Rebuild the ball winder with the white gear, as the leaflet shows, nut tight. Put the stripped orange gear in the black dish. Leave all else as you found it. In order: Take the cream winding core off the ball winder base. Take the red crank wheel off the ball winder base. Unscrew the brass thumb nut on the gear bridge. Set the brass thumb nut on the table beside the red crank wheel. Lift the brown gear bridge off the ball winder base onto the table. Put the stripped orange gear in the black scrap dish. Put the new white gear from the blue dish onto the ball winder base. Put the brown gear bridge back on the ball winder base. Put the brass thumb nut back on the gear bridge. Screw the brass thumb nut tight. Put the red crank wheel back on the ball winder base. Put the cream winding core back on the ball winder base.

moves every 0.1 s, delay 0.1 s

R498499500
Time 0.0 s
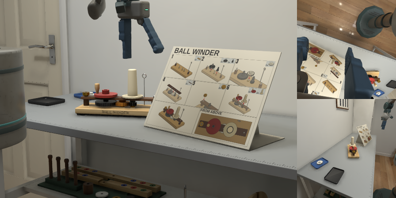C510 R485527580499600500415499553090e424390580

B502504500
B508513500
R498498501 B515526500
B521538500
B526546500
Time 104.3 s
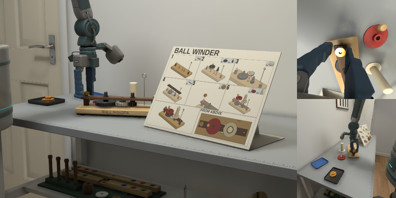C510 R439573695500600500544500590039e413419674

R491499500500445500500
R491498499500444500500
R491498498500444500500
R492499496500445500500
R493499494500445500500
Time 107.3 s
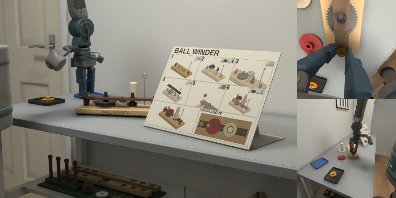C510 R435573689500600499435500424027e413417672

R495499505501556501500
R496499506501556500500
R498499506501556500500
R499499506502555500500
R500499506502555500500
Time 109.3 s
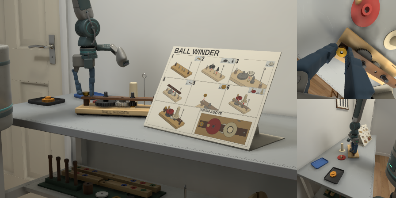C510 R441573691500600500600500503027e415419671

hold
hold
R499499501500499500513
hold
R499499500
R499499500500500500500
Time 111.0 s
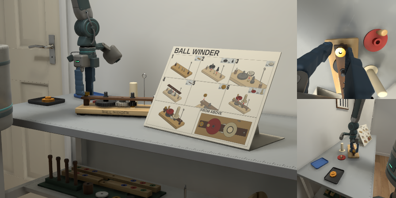C510 R439573695500600500525500597040e413419674

R491499500500444500500
R491499498500445500500
R491499496500445500500
R492499495500444500500
R493499494500444500500
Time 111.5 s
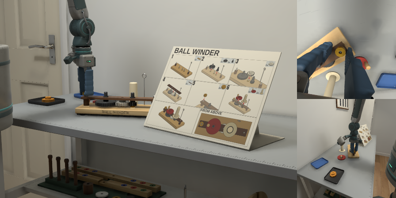C510 R435573694500600500436500577040e412418674

R495498493500445500500
R496498492499445500500
R498499491499444500500
R500499491500444500500
R502499492500445500500
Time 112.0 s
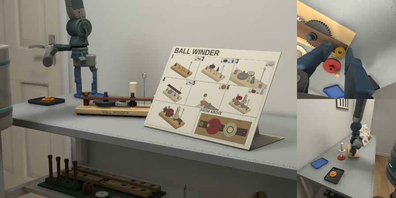C510 R433573690500600500402500482040e413417672

R503498493499445500500
R504499494499444499500
R506499495500444499500
R506499496500444500500
R507498497499445500500
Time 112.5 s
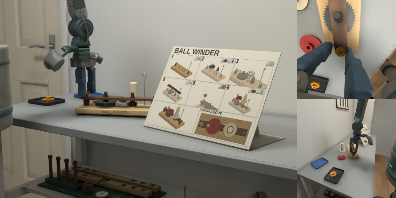C510 R436573687500600501466500406040e415417670

R506499500499450499500
R504499503500460499500
R501499503500474499475
R500498501500489499500
hold
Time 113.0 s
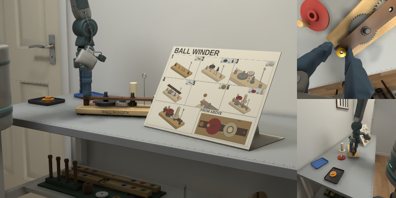C510 R439573688500600500538500407038e415417670

hold
hold
hold
R498499499501507500500
R496499499501520500500
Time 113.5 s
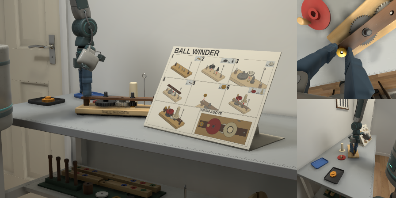C510 R439573688500600500537500407026e415417670

R495499499501534501500
R493499499500547501500
R492499500500554501500
R492499502501557501500
R493499503501557501500
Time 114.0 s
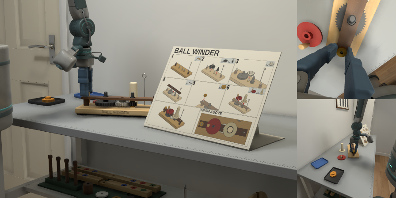C510 R436573688500600499460499408026e414417671

R493499504501557501500
R494499505501557500500
R495499506501557500500
R497499507502557500500
R498499507502557500500
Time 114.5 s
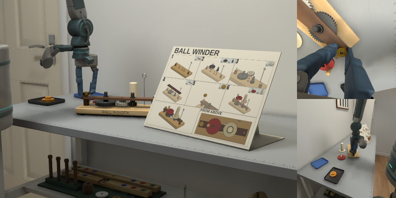C510 R434573691500600499400500492026e412417673

R500499507502557500500
R501499506501556500500
R503499505501556500500
R504499504501557499500
R504499503501555499500
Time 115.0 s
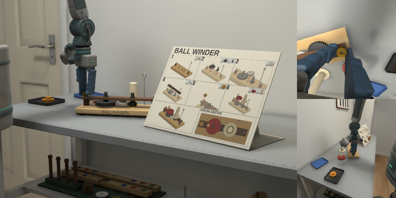C510 R436573694499600499445500583026e413418674

R504499502501550499500
R503499501500541499500
R502499500500530499500
R502499500500523500500
R501499500500521500500
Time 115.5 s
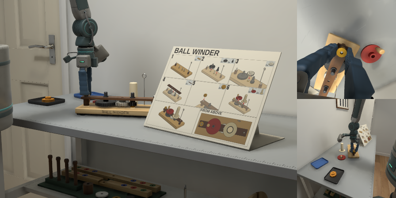C510 R438573694499600500522500597026e414419673

R501499499500521499500
R502499499500521499500
R501499499500519500500
R501499499500515500500
R501499499500510500500
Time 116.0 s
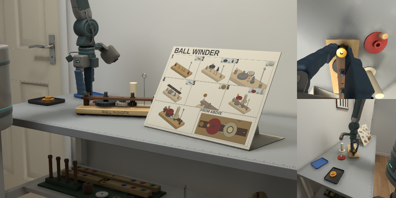C510 R439573694499600500552500585026e414419673

hold
hold
R499499500500501499514
hold
hold
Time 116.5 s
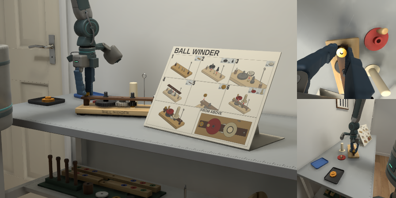C510 R439573694499600500557500582026e414419673

hold
R499497500
R499488500
R500479504500499500500
R502479518499496500500
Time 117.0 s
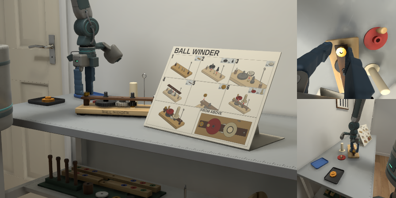C510 R440570694500600500558500582040e412416672

R505486534499491500503
R505499545500485500500
R506509550500480501500
R505514548500481501500
R504515542501484500500
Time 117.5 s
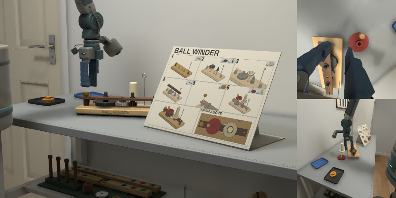C510 R443569715499600499536502593043e409423683

R503511529501490499500
R502506518501495500500
R501502509
R499501503501499500500
R499500501
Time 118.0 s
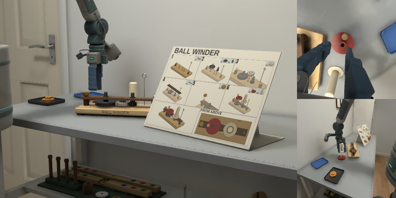C510 R445574727499600499522501597043e409430688

hold
hold
hold
R499510499
R498521498
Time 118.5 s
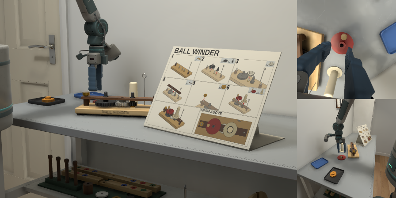C510 R445575727499600499522501597043e410431688

R498525498
R499521499
R499515499
R499509499
R499506499
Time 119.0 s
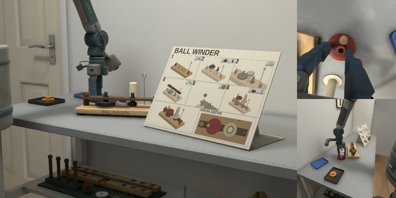C510 R444586727499600499522501597043e412439691

R499504498501500499497
hold
R498499498
hold
R499499499
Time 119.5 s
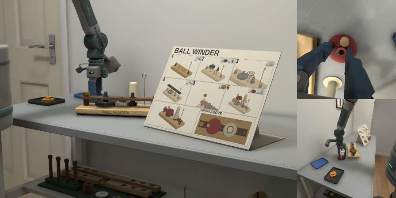C510 R444587726499600500522500597040e413440691

R499499499500500500477
hold
hold
hold
R499498500
R499492500
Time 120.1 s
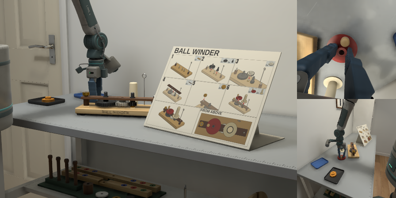C510 R444587726499600500522500597027e413440691

R499486500
R499484499
R499486499
R499491499
hold
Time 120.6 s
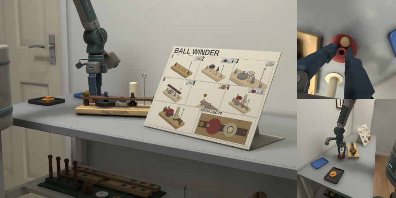C510 R444581726499600500522500597027e411435689

hold
R499498500
R499496499
R502489493
R505480485
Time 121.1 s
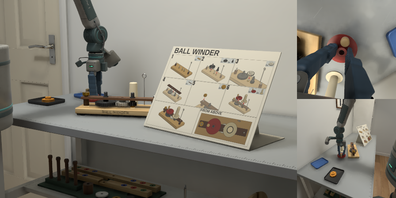C510 R444580725499600500522500597027e411433688

R509469475
R512464466
R515465458499499500500
R517471453
R517482452
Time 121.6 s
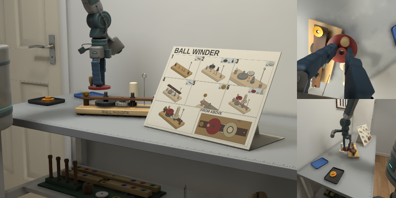C510 R453562704500600500521500598027e413418673

R516492455
R513500465
R508504477
R503504489
R500501496500499500500
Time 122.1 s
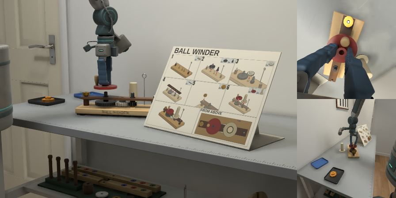C510 R458563691499600500521500598027e418416665

hold
hold
hold
R499499499
R499500499
R499501499
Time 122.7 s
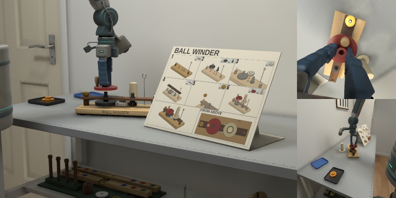C510 R458564690499600500521500598027e418416664

R499503500
R498504500
R498504500
R499503499
R499503499
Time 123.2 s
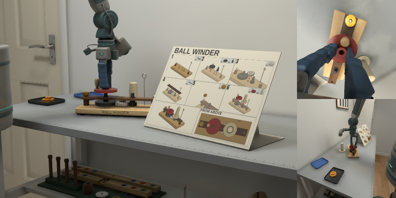C510 R458566690499600500521500598027e419418665

R498503499
R498504500
R499503500
R499503500
R499503499
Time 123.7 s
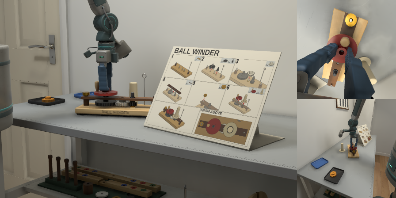C510 R458569690499600500521500598027e420420666

R498503499
R498503500
hold
hold
R499498499
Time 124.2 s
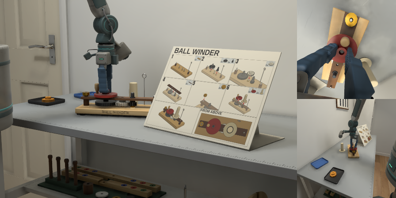C510 R458570690499600500521500598027e421421666

hold
hold
R499499500
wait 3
R499499500500500500516
hold
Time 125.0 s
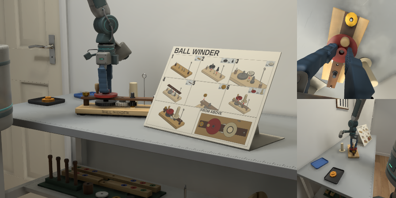C510 R458570690499600500521500598027e421421666

hold
hold
R498498499
hold
R499493500
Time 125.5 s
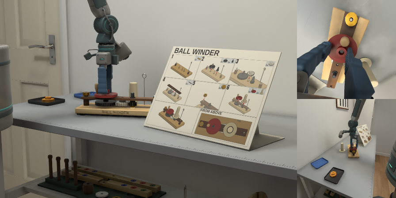C510 R458570690499600500521500598043e421421666

R499483501
R501473504501497499503
R505469509503491498500
R510475514506481497505
R514487518508470495500
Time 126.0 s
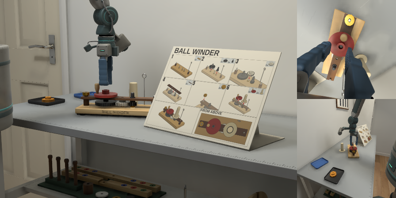C510 R460559693501600503511497599048e416413663

R516496519509464492500
R513500517509464491500
R511500515509466490504
R510500514508469489500
R510500513507470489500
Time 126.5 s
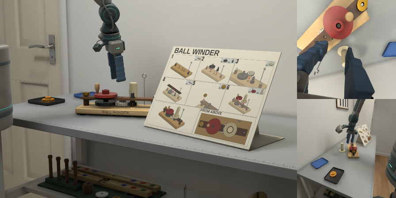C510 R468558703508597522449485584052e419415662

R511501514506471488500
R512501516506471486500
R511500516505474487500
R509499513504482491500
R506499509503489494500
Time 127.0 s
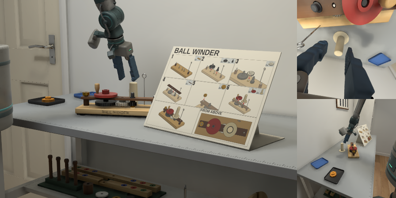C510 R474559711513592537412493547052e422419661

R504499505
hold
R499499500500499500500
hold
hold
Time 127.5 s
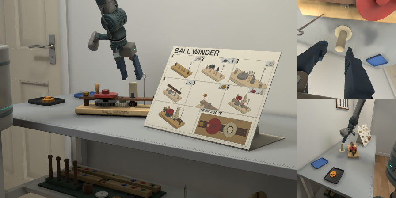C510 R476560713514591540409496540052e423420662

R500506502500501499500
R501514506
R502522509
R504523510
R503521509
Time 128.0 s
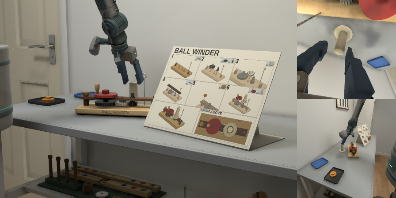C510 R477567716514591540409496541052e426428665

R502515507
R501510504
R501507503
R501505502
R501503501500500500497
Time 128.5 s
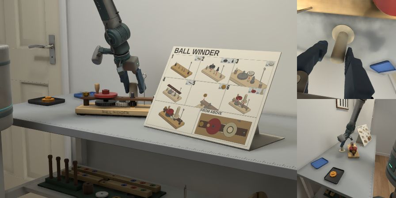C510 R479575719514591540409496541052e428434668

R500501500
R500499499
hold
hold
R498499499500500500473
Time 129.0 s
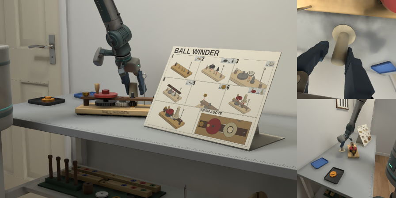C510 R480575719514591540409496541049e428435668

hold
hold
hold
R498498500
R498492500
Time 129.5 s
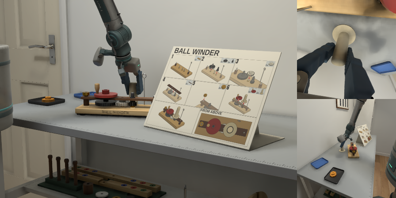C510 R480575719514591540409496541033e428435668

R498486499
R498484499
R499485499
R498491499
hold
